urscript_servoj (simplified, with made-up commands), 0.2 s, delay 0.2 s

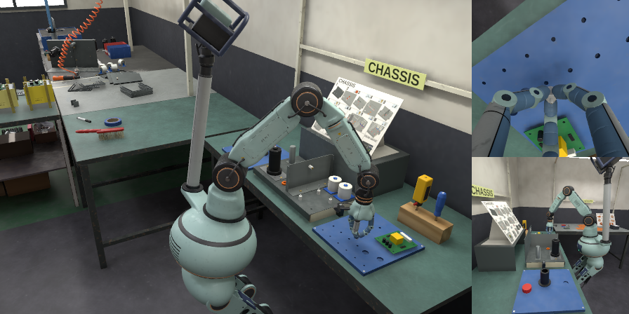R joints 35 29 109 10 36 -73, 365 -272 49, 0 1 -100, 86 50 1, 5, tips 0 -9 145, 9 6 146, -10 6 145. Torso joints 251. Base. Camera -565 -1111 961, 40 80 -45, 90 -45 0
servoj([0.6137, 0.4983, 1.8985, 0.1660, 0.6227, -1.2705])
rq_move(246)
set_thumb([0.000, -0.009, 0.145])
set_index([0.009, 0.006, 0.146])
set_middle([-0.010, 0.006, 0.145])
set_torso([0.251])
set_base([0.000, 0.000, 0.0000])

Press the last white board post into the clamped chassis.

servoj([0.4826, 0.3359, 2.0726, 0.1414, 0.6008, -1.1216])
rq_move(164)
set_thumb([0.000, 0.025, 0.116])
set_index([-0.033, -0.019, 0.094])
set_middle([0.032, -0.019, 0.095])
set_base([0.000, 0.000, -0.0002])
